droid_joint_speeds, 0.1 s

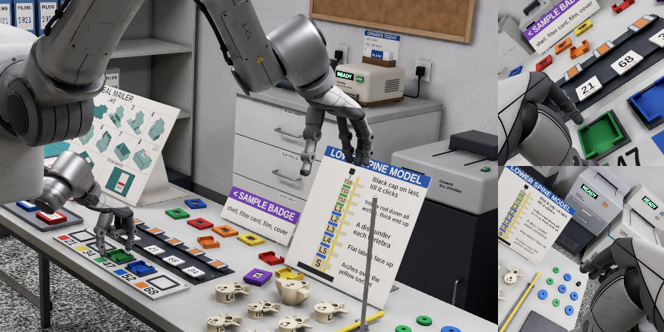R joints 4 139 -22 138 71 -19 68, 487 -427 401, 0 0 -100, 100 0 0, 104, tips 9 -10 133, 25 112 135, 7 113 135, -11 113 131. L joints 10 48 -58 126 -4 -75 76, 457 208 28, 1 -2 -100, -100 -5 -1, 32, tips 13 -17 134, 16 -84 135, 7 -47 80, -11 -43 71. Torso joints 813. Base. Camera -470 -1332 782, 62 73 -29, 77 -64 5

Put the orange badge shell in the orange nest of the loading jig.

[0.00, 0.00, 0.00, 0.00, 0.00, 0.00, 0.00, 0.00, 0.000, 0.000, 0.000, 0.000, 0.000, 0.000, 0.000, 0.000, 0.000, 0.000, 0.000, 0.000, 0.10, 0.04, 0.06, 0.14, 0.16, -0.13, -0.08, 0.69, 0.000, 0.000, 0.000, 0.000, 0.000, 0.000, 0.000, 0.000, 0.000, 0.000, 0.000, 0.000, 0.000, 0.000, 0.000, 0.00]
